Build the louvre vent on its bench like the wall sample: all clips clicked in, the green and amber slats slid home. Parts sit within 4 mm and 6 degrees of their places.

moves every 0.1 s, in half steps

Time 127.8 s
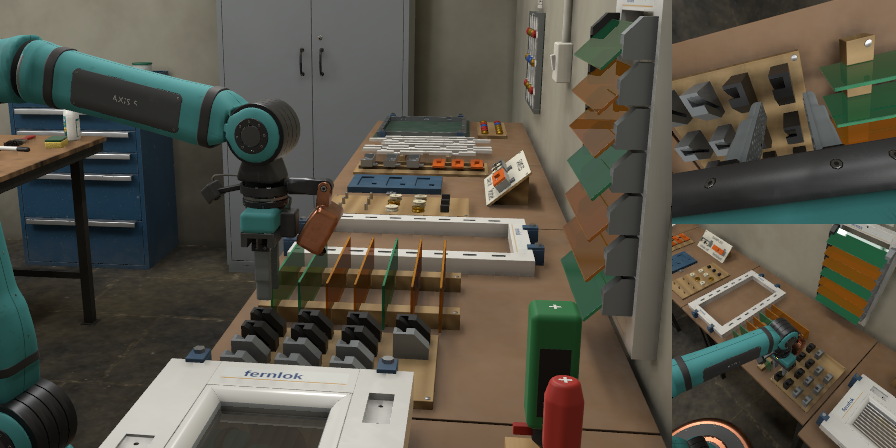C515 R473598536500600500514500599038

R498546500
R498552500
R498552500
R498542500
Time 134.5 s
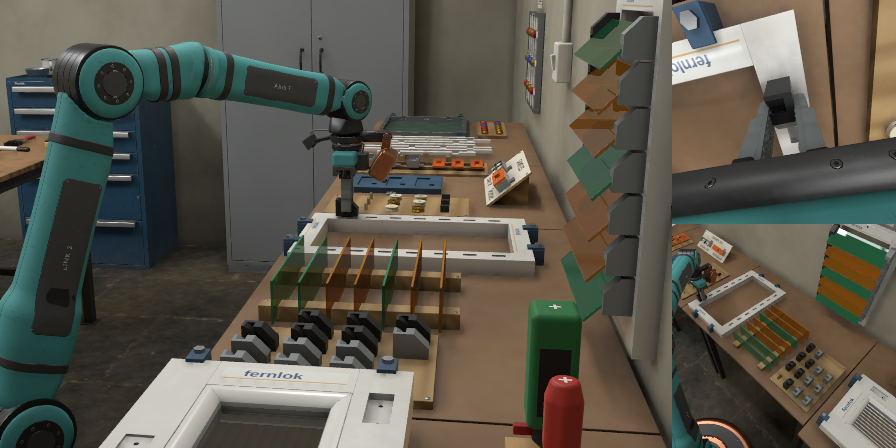C515 R503606689500600500514500599021

R497524496
R497524496
R497528496
R497530496
R497528496
R499520496
R499508496
R499500496
R497492496
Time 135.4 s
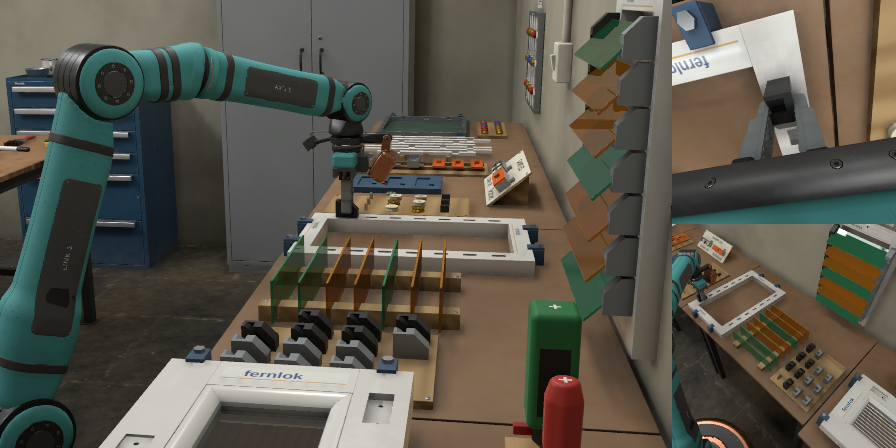C515 R503606689500600500514500599021

R497490496
hold
hold
R497492496500500500517
R497496496
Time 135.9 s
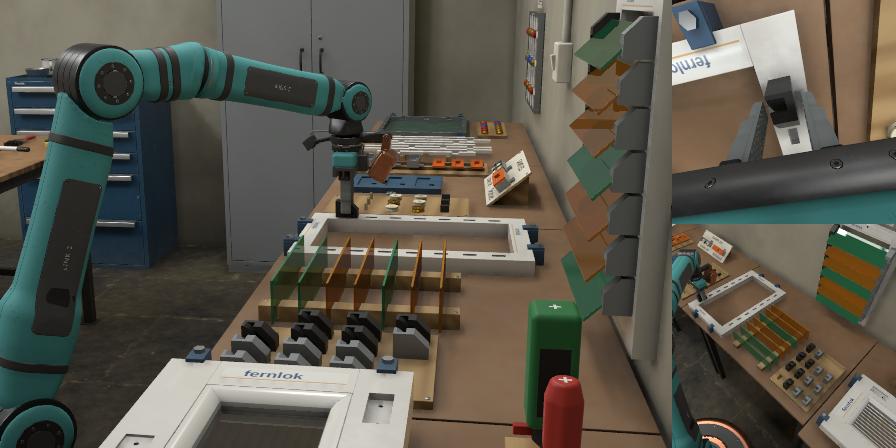C515 R503606689500600500514499599038

hold
R500500498
R500488498
R499474496
